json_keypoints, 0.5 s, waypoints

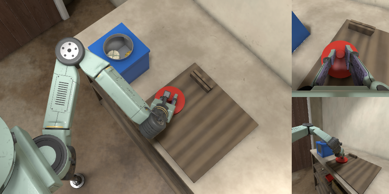R 702 -23 861, 64 33 -69, 46 -89 0, 27. Base. Camera 377 -316 1972, 21 30 -93, 77 -63 -3
{"arm": {"points": [624.7, -63.3, 943.3, 691.2, -2.6, 860.6, 712.6, -44.1, 860.6]}, "base": [0.0, 0.0, 0.000]}

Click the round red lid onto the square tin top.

{"arm": {"points": [624.8, -62.6, 958.1, 693.4, -6.0, 875.2, 710.8, -39.8, 875.3]}, "base": [-0.1, 0.0, 0.000]}
